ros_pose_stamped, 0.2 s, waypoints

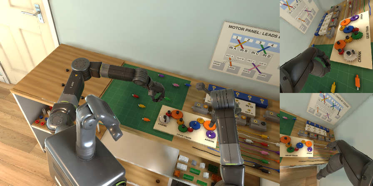R 565 -216 324, 0 0 -100, 100 0 0, 96, tips 15 -12 123, 21 106 124, 4 106 125, -13 107 122, -28 104 102. L 592 157 97, 0 1 -100, -93 35 0, 11, tips 15 -34 124, 23 -60 125, 6 -61 125, -10 -43 56, -22 -42 51. Base. Camera -91 -409 1058, 48 50 -72, 75 -66 4
right_pose: {position: {x: 0.5647, y: -0.2160, z: 0.3236}, orientation: {x: -0.708, y: -0.707, z: 0.001, w: 0.001}}
right_gripper: {position: 0.0960}
right_thumb: {thumb_x: 0.0149, thumb_y: -0.0120, thumb_z: 0.1231}
right_index: {index_x: 0.0211, index_y: 0.1056, index_z: 0.1242}
right_middle: {middle_x: 0.0039, middle_y: 0.1063, middle_z: 0.1253}
right_ring: {ring_x: -0.0126, ring_y: 0.1067, ring_z: 0.1216}
right_little: {little_x: -0.0281, little_y: 0.1044, little_z: 0.1022}
left_pose: {position: {x: 0.5922, y: 0.1572, z: 0.0973}, orientation: {x: -0.568, y: 0.823, z: 0.003, w: 0.001}}
left_gripper: {position: 0.0109}
left_thumb: {thumb_x: 0.0149, thumb_y: -0.0342, thumb_z: 0.1240}
left_index: {index_x: 0.0233, index_y: -0.0598, index_z: 0.1252}
left_middle: {middle_x: 0.0061, middle_y: -0.0605, middle_z: 0.1250}
left_ring: {ring_x: -0.0103, ring_y: -0.0431, ring_z: 0.0561}
left_little: {little_x: -0.0221, little_y: -0.0422, little_z: 0.0507}
base: {forward: 0.0000, left: 0.0000, turn_left: 0.000}

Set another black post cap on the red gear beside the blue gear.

right_pose: {position: {x: 0.5646, y: -0.2161, z: 0.3239}, orientation: {x: -0.707, y: -0.707, z: 0.001, w: 0.001}}
left_pose: {position: {x: 0.6038, y: 0.0964, z: 0.0981}, orientation: {x: -0.528, y: 0.849, z: 0.000, w: -0.002}}
left_gripper: {position: 0.0000}
left_thumb: {thumb_x: 0.0146, thumb_y: -0.0412, thumb_z: 0.1220}
left_index: {index_x: 0.0234, index_y: -0.0572, index_z: 0.1239}
left_middle: {middle_x: 0.0060, middle_y: -0.0558, middle_z: 0.1231}
left_ring: {ring_x: -0.0106, ring_y: -0.0426, ring_z: 0.0559}
left_little: {little_x: -0.0217, little_y: -0.0422, little_z: 0.0506}
base: {forward: 0.0002, left: -0.0001, turn_left: 0.000}
